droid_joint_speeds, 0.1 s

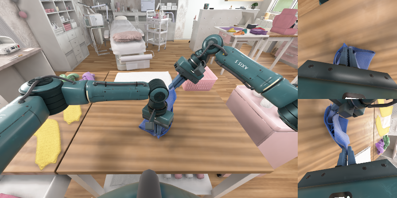R joints 77 34 -61 79 -79 85 -137, 545 -102 985, 1 57 -82, 0 82 57, 5. L joints 84 11 -94 92 87 -83 49, 412 -37 848, -4 -5 -100, 54 84 -6, 3. Torso joints 341. Base. Head 0 40. Camera 114 0 1278, 77 0 -64, 0 -100 0

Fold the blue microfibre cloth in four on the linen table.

[0.06, 0.01, 0.03, -0.02, 0.04, 0.07, 0.00, 1.00, 0.07, 0.41, 0.31, 0.19, 0.31, -0.04, 0.01, 1.00, 0.000, 0.000, 0.000, 0.00, 0.00, 0.00]
